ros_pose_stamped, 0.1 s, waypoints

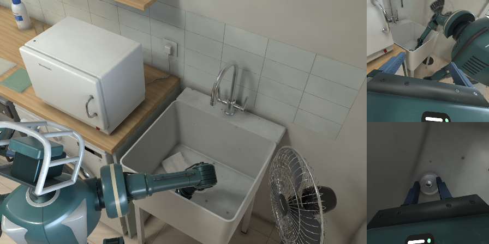R 243 -450 47, 12 49 -86, 97 -26 -1, 42. L 319 69 547, -27 -91 -32, -95 30 -5, 110. Camera -669 -254 1613, 66 -18 -73, -24 -97 2
right_pose: {position: {x: 0.2432, y: -0.4496, z: 0.0470}, orientation: {x: -0.767, y: -0.587, z: -0.205, w: 0.163}}
right_gripper: {position: 0.0416}
left_pose: {position: {x: 0.3187, y: 0.0691, z: 0.5467}, orientation: {x: 0.470, y: -0.663, z: 0.360, w: 0.459}}
left_gripper: {position: 0.1100}

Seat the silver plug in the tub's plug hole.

right_pose: {position: {x: 0.2430, y: -0.4492, z: 0.0313}, orientation: {x: -0.767, y: -0.586, z: -0.204, w: 0.162}}
left_pose: {position: {x: 0.3184, y: 0.0693, z: 0.5473}, orientation: {x: 0.470, y: -0.663, z: 0.360, w: 0.459}}
